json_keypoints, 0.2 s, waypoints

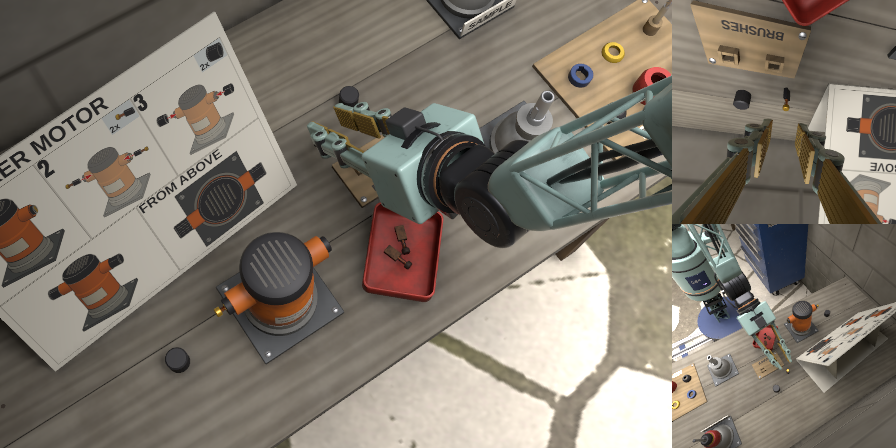R 931 187 105, 75 11 -66, -11 99 5, 36. Base. Camera 536 493 1059, 27 -22 -94, -55 -83 4
{"arm": {"points": [841.3, 174.0, 184.0, 933.7, 159.7, 103.8, 927.7, 215.0, 106.4]}, "base": [0.0, 0.0, 0.000]}

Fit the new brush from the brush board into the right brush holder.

{"arm": {"points": [855.2, 174.5, 162.5, 947.5, 162.3, 81.9, 938.2, 217.3, 82.2]}, "base": [-0.1, 0.4, 0.000]}
